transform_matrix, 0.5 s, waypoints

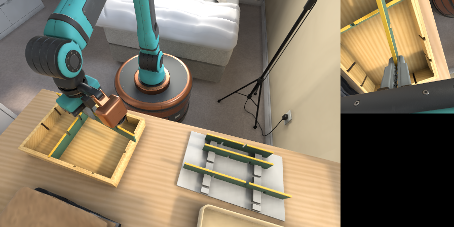R 667 -68 128, 1 3 -100, -92 40 1, 4. Camera 950 201 616, -55 -4 -84, -11 99 3
matrix: -0.395 -0.919 0.008 0.667 -0.918 0.395 0.032 -0.068 -0.033 0.006 -0.999 0.128; gripper: 0.004

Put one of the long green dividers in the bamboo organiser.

matrix: -0.217 -0.976 0.009 0.655 -0.976 0.217 0.031 -0.099 -0.032 -0.002 -0.999 0.108; gripper: 0.000
